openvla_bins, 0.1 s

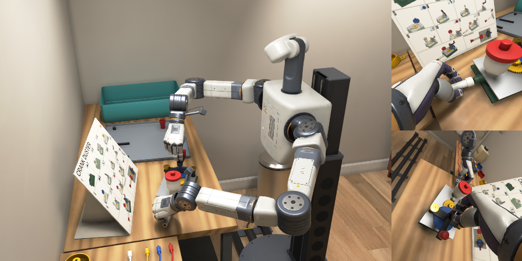R -66 109 1556, 2 89 46, -15 46 -88, 0, tips 16 43 124, 24 53 125, 6 51 126, -10 41 61, -21 40 55. L -101 295 1398, 10 55 83, 99 5 -15, 15, tips 16 -30 124, 24 -60 125, 6 -59 125, -10 -43 56, -22 -42 51. Base. Camera 926, -2 -89 -45

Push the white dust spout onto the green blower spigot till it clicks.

128 128 128 128 128 128 0 128 128 128 128 128 128 128 128 128 128 128 128 128 128 128 128 128 128 129 129 128 2 128 128 128 128 128 128 128 128 128 128 128 128 128 128 128 128 128 128
